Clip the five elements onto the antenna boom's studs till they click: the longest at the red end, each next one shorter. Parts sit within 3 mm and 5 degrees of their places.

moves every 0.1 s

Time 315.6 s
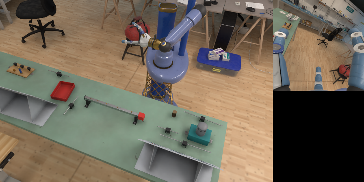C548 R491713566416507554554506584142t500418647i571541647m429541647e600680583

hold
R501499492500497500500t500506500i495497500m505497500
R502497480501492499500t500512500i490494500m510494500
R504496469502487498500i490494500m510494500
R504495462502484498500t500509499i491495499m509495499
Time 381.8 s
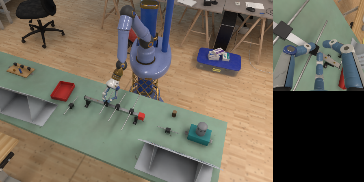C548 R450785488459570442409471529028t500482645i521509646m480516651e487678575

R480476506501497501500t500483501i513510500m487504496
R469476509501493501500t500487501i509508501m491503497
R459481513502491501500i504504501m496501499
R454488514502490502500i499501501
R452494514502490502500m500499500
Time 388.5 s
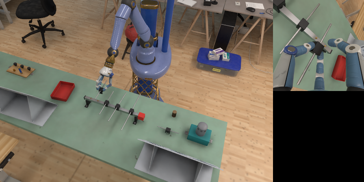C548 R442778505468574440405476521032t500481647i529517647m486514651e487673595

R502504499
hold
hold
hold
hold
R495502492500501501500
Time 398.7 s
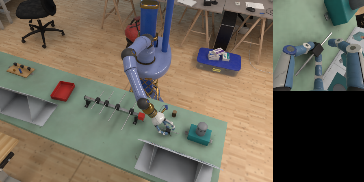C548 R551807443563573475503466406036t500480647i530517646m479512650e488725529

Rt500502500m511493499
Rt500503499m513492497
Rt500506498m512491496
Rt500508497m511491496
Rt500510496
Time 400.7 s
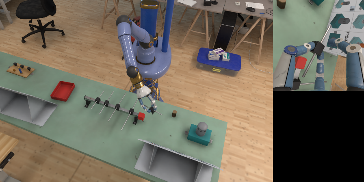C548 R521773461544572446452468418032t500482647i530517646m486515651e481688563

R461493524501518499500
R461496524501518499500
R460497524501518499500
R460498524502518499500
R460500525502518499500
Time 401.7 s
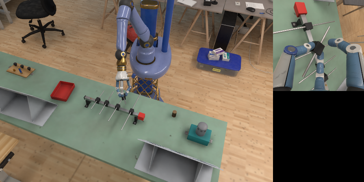C548 R477771488503572431409473468032t500482647i530517646m486515651e484675593

R461500524501518499500
R460500524502518499500
R459500524502519500500
R461500523501519500500
R460500523501519499500
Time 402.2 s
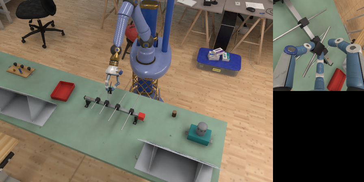C548 R454771501481574435403475500032t500482647i530517646m486515651e490671599

R460500523501518499500
R462500522501518500500
R463501521501516500500
R467507514500510500500
R471514507500504500500
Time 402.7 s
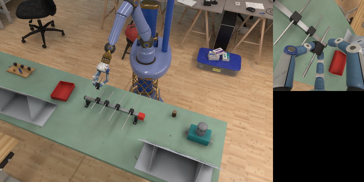C548 R434773511467575442406477524032t500482647i530517646m486515651e492671598

R479519500
R489518495
R496511496
hold
R500500500
hold
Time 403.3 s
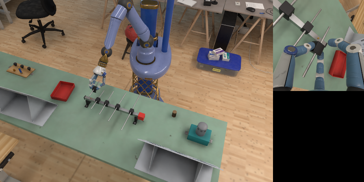C548 R430780510466575443406476524032t500482647i530517646m486515652e482675596

R499500499
R495502492500501502500
R490506484500501504500
R487509479500501505500
R486511479500502504500
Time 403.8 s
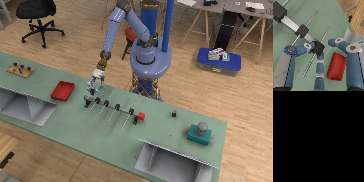C548 R426782504462573443407472525032t500482647i530517646m486515652e478678591

R490516485
R495520492
R497518497499500501500
R499513499
R500507500
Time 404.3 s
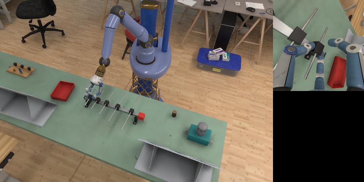C548 R423791500460572443408470526032t500482646i530517646m487515651e469685587

Rt500498500
Rt500496501
Rt500496501
Ri491496501
Rt500503499i491495502
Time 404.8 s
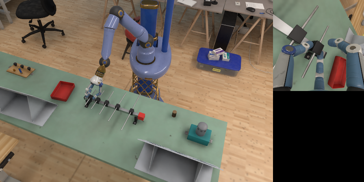C548 R422792500460572444408470527033t500477648i529516646m488512651e468685587

Rt500507498i491495502
Rt500511497i489494500
Rt500514496i489494498
Rt500515495
Rt500516494i495497499
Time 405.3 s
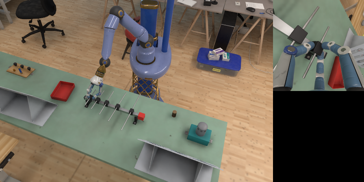C548 R423792500460572444408470526021t500481647i515509647m487514651e469685587

hold
Rt500499499i496497498
Rt500497499i494494497
Rt500496499i492492496
Rt500500498i490493495
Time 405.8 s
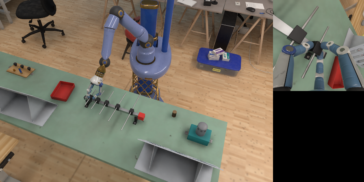C548 R422792500460572444408470527021t500477647i514506647m487512651e468685587

Rt500504498i488495495
R502502499t500508498i487497494
R503507501
R503512503
R503516504t500504500i497501499
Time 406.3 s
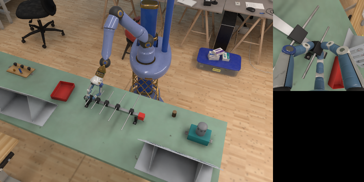C548 R423792500459571443409469527020t500479646i515507648m489514651e467686588

R503517504501500499500t500504500i494500498
R502518504t500504501i491498497
R500515503t500502502i487494495
R499508501t500499503i485491494
R498499498t500496503i485490494
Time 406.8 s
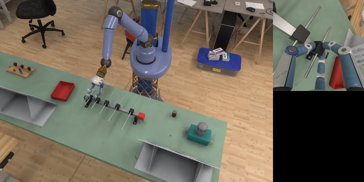C548 R424793501459571442409470527021t500483647i516510648m490517651e466687589

R498492497
R499488498t500500498
R501490499t500504495m510490495
Rt500505493i493496496m509491495
R502498500t500508492
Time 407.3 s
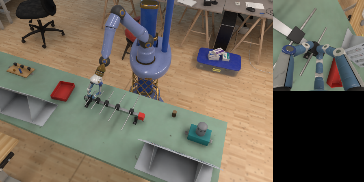C548 R422789500460572444408470527013t500478646i502501642m486512651e471684587

Rt500511492i498498499
Rt500509496i499499500m507493497
R502498500t500501501i500501500m503497499
R501497500t500494504i502501501m500499500
Rt500492503i503502500m500499499
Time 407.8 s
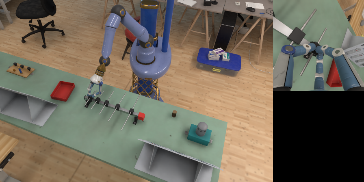C548 R423789500460572444408470526010t500483643i501500642m484514652e471683587

R501498500t500493502m499500499
R501498500t500495501i503502500m499500499
R501496500t500494501i508505502m496500498
R501489501t500488501i519511504m489502495
R502481503t500483501i524514504m482505493
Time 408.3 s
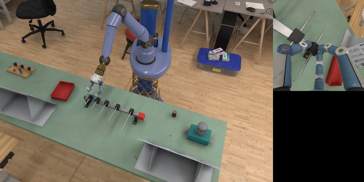C548 R423786500460572444408470526027t500471646i509505643m480514650e474682587

R504473508t500481501i525514503m482507496
R506469514t500481501i522513502m484508499
R508468519t500486500i516510501m489506501
R508470522t500493500i510506500m494504501
R508475521t500499499
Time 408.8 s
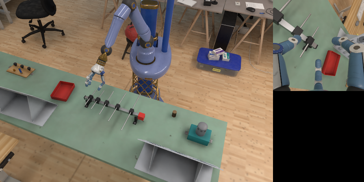C548 R426770508460572444409470527081t500446647i539523647m459523647e490672593

R508480519t500503500
R507484517501499500500t500504500
R506487515t500504500i501500500
R503492508t500503500
R501498503
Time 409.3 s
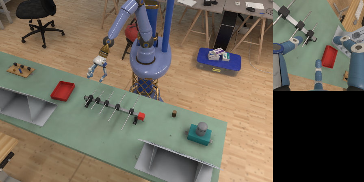C548 R429761516460572444408469526081t500451647i541524647m458524647e502668599

hold
hold
hold
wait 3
R499501500
hold
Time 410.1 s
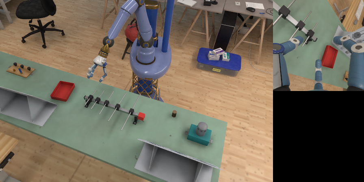C548 R429762516460572444408470526080t500452647i541524647m458524647e501668599

R500500500
hold
hold
hold
hold
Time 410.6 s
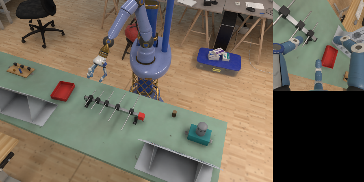C548 R429762516460572444408470526080t500452647i541524647m458524647e501668599

hold
hold
hold
hold
hold
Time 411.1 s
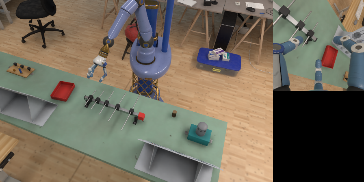C548 R429762516460572444408470526080t500452647i541524647m458524647e501668599

done
